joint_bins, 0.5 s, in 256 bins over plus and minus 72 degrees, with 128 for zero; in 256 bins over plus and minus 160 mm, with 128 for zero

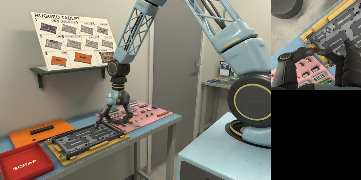R joints 9 32 10 118 -4 30 -42, 633 13 66, 1 6 -100, 70 71 5, 5, tips 0 -16 158, 30 99 175, 0 11 160, -30 99 175. Torso joints 478. Base. Camera -9 570 461, 66 -71 -25, -73 -68 0

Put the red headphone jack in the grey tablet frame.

133 131 144 130 115 125 94 0 128 128 128 128 128 128 128 128 128 128 128 128 128 128 128 128
